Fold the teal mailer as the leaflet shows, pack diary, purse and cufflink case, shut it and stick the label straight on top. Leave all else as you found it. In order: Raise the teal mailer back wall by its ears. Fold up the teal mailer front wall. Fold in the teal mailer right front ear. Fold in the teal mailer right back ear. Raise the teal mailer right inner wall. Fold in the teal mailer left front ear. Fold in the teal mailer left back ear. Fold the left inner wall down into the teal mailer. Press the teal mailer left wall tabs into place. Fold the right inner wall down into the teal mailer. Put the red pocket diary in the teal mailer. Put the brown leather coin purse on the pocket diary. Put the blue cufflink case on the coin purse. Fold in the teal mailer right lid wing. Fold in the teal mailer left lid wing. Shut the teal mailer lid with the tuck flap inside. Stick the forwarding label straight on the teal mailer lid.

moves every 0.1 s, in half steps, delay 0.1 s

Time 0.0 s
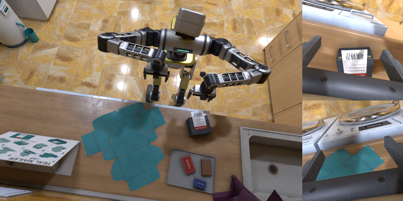C568 R516735376500600500599500488110e450691403 L579742349500600500599500488110e648698368

hold
B500500498
B500500493
B500500487
B500500480
B500500473
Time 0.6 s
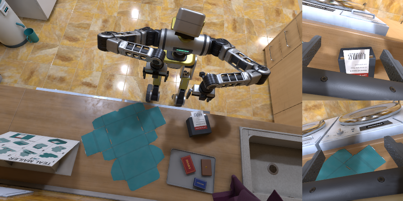C568 R514735377500600500599500486110e449691405 L577742349500600500599500486110e646698367

B500500467
B500500461
R499500502 L497500500 B500500455
B500500449
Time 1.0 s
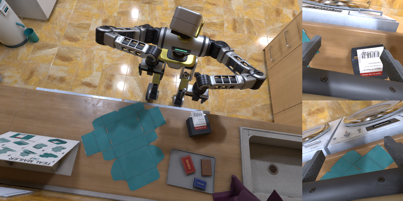C568 R508735381500600500597500476110e446691416 L567742348500600500597500476110e638698359

B500500444
B500500439
B500500435
B500500431
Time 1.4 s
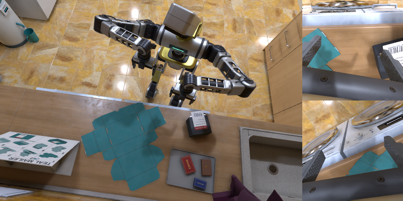C568 R497735391500600500592500460110e442691436 L550742348500600500592500460110e621698347

B500500427
B500500423
R499500502 B500500421
B500500419
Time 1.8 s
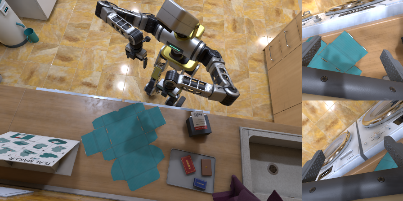C568 R486735407500600500581500441110e442691462 L528742353500600500581500441110e598698336

B500500417
B500500416
B500500415
B500500415
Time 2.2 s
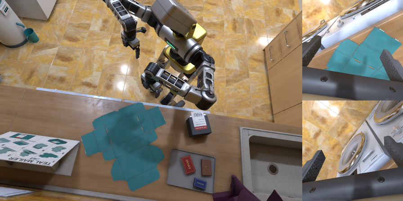C568 R478735426500600500564500423110e449691491 L506742364500600500564500423110e569698330

B500500415
B500500416
B500500418
B500500420
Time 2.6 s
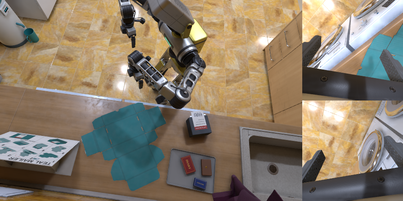C568 R475735448500600500542500409110e463691519 L486742381500600500542500409110e538698332

B500500423
B500500426
B500500429
B500500432
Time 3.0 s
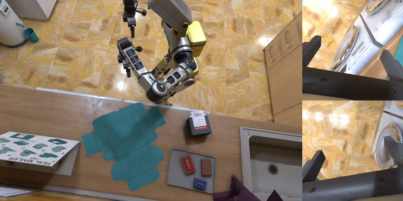C568 R477735468500600500520500402110e482691539 L472742400500600500520500402110e512698341

B500500437
B500500442
B500500447
R498500499 B500500453
